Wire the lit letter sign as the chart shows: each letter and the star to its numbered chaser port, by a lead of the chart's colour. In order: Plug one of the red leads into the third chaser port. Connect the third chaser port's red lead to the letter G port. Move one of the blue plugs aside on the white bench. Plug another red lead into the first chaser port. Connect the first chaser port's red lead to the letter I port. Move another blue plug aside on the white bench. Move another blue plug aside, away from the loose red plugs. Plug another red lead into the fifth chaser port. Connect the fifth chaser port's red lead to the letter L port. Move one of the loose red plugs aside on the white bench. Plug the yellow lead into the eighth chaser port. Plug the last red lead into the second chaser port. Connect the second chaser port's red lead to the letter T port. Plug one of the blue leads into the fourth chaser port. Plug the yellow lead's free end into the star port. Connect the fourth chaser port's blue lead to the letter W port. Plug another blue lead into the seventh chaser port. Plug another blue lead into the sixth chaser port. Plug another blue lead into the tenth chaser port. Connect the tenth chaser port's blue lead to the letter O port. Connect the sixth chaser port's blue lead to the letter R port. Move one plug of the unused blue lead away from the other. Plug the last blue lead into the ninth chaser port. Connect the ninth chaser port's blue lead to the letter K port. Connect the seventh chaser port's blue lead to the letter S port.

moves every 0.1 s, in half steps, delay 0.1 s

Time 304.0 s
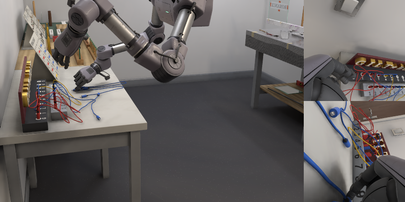C519 R397655740428568487493475403000t513537625i522560627m505544574r489540566l473538560e503590783 L428567585510546588581445520096t515512623i526395624m505394625r484394622l460398603e512578561

R500476500t501506497i500495497r500500497
R500490500m500500497r500500497l500500497
Rm500500497r500500497
Rt501505499m500500497r500500497l500500498
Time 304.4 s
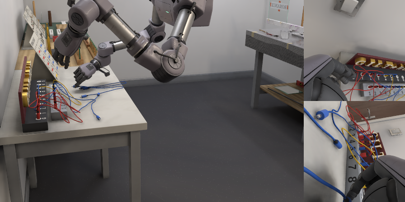C519 R397650740428568488493475404000t513537624i522559625m505544571r489540563l473538557e504587786 L428567585510546588581445520096t515512623i526395624m505394625r484394622l460398603e512578561

R501498502499500498500
R500492506499496492500t501504499m500500498r500501499l500501499
R498482511500490483500i500496499m500500499l500501499
R496468518500488472500
